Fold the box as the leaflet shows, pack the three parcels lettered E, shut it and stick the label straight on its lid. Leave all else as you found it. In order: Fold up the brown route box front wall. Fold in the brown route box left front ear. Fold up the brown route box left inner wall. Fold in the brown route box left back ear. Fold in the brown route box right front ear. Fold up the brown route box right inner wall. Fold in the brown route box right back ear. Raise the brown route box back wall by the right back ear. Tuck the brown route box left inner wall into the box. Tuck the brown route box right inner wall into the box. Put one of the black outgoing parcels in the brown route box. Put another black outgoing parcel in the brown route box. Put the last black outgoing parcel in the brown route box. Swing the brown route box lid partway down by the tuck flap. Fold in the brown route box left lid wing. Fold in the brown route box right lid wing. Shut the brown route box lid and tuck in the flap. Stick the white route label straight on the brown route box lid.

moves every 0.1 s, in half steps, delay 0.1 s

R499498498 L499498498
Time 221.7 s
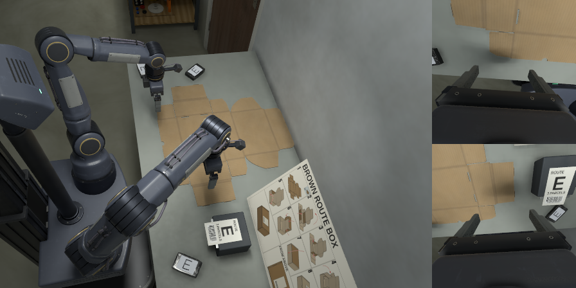C556 R525746386500600500525500403110e478683323 L473765473500600500525500403110e406680443

R499494498 L499494498
R498482499e500484500 L498482499e500484500
R498466499e500466500 L498466499e502466501
R498452499e500456500 L499452498e500456500
R499444498e500456500 L499444498e498456499
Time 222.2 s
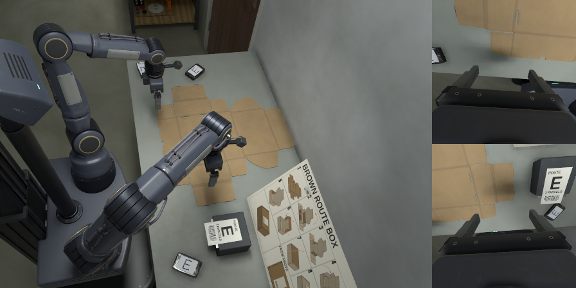C556 R525741386500600500525500403110e478680323 L473760473500600500525500403110e405676443

R499448498e500456500 L499448498e498456499
R499454498e500456500 L499454498e500456500
R499456498e500456500 L498456499e502456501
R499458498e500458500 L498456499e502456501
R499460498e500458500 L499458498e502458501
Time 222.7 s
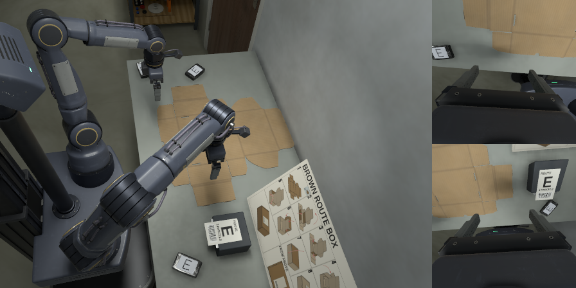C556 R525729386500600500525500403110e478668323 L473747473500600500525500403110e405665442

R499460498e500458500 L499460498e501458502
R498468499e502458501 L499468498e503458503
R498480499e502470501 L499480498e505470504
hold
hold
